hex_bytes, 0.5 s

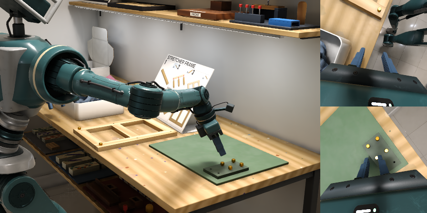R 209 571 1454, 41 91 6, 14 0 -99, 26. L -447 556 1936, 29 91 -30, -73 0 -69, 50. Base. Camera 1445, 0 28 96, 100 -1 0

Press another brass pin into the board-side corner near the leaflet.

7F48548B57DF816807BD48008008008008008008C0800800800
